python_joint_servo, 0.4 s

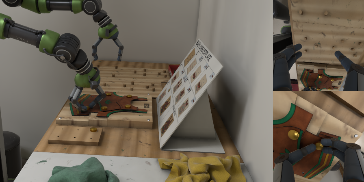R joints 2 -20 94 28 -41 135, 362 -196 2, -1 0 -100, -89 -45 1, 13, tips 0 -15 128, 12 14 130, -12 16 130. L joints -10 -16 108 -4 -52 -173, 418 166 104, -1 -1 -100, 100 -8 -1, 89, tips 0 53 145, 12 -52 147, -12 -53 147. Torso joints 832. Base. Camera 465 -1261 453, 6 94 -33, 100 -5 4
right.servo_j([0.035, -0.358, 1.634, 0.497, -0.716, 2.352])
right.gripper.move(0.013)
right.move_thumb(0.000, -0.015, 0.128)
right.move_index(0.012, 0.014, 0.130)
right.move_middle(-0.012, 0.016, 0.130)
left.servo_j([-0.177, -0.286, 1.886, -0.074, -0.913, -3.015])
left.gripper.move(0.089)
left.move_thumb(0.000, 0.053, 0.145)
left.move_index(0.012, -0.052, 0.147)
left.move_middle(-0.012, -0.053, 0.147)
torso.move(0.832)
base.move(0.000, 0.000, 0.000)

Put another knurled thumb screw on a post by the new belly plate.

right.servo_j([0.014, -0.365, 1.634, 0.443, -0.668, 2.447])
right.gripper.move(0.000)
right.move_thumb(0.000, -0.013, 0.127)
right.move_index(0.012, 0.013, 0.130)
right.move_middle(-0.012, 0.013, 0.128)
left.servo_j([-0.176, -0.286, 1.885, -0.073, -0.913, -3.016])
left.move_index(0.012, -0.053, 0.147)
left.move_middle(-0.012, -0.052, 0.147)
